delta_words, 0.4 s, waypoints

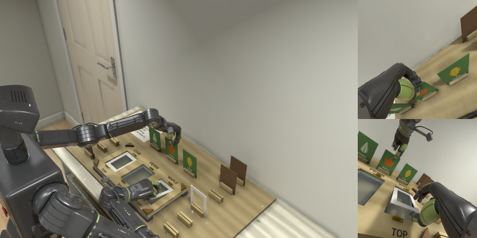R -130 1045 961, 39 86 32, 74 -50 45, 33, tips 15 21 124, 24 69 125, 7 69 125, -10 42 61, -21 40 55. L -38 996 1237, 2 100 1, -74 2 -67, 0, tips 15 -39 124, 23 -52 125, 6 -52 125, -10 -41 59, -22 -41 53. Base. Camera 1977, -1 57 82, 100 2 0

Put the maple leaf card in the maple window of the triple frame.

R down 11 near 2 tipnear 10 tipleft 10 open 3t500500500i500504500m500503500r500500503l501498503 L right 0t500494498i500501500m500505498r500499499l500499499 B500500500
